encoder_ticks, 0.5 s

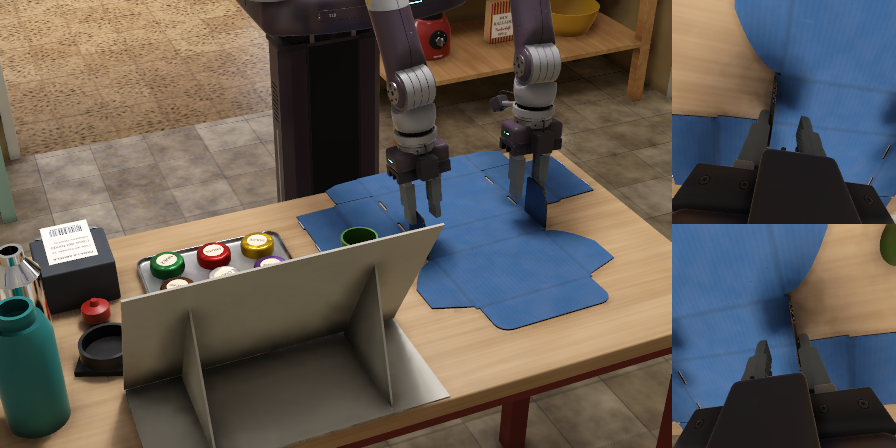R joints -10 59 18 73 6 23 5, 546 -93 65, 12 6 -99, 0 -100 -6, 35. L joints -8 59 17 74 7 22 2, 547 109 65, 12 -6 -99, -1 -100 6, 34. Torso joints 778. Base. Camera 1833 -750 963, -79 30 -54, 37 93 -2
1933,2719,2256,2875,2115,2308,2104,35,1955,2722,2244,2891,2127,2301,2066,34,778,0,0,2048

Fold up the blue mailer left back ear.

1920,2831,2224,2756,2278,2406,1979,26,1945,2823,2221,2779,2310,2396,1921,28,779,0,0,2048
